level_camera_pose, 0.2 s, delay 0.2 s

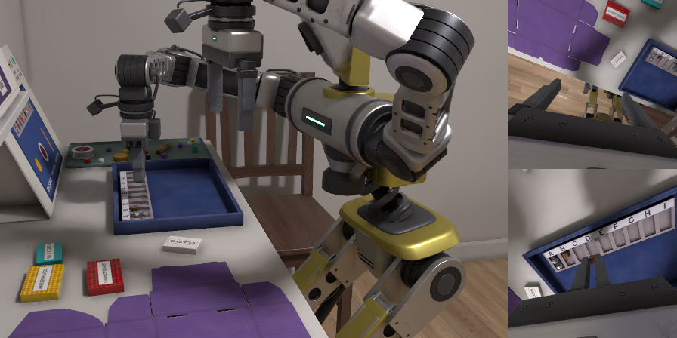R -223 389 1080, 0 100 0, -7 0 100, 11. L -31 193 810, 0 100 0, -40 0 92, 110. Base. Camera 456, 1 33 95, 100 -2 0
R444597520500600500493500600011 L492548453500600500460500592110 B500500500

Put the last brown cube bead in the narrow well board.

R449602506499600500478500598000
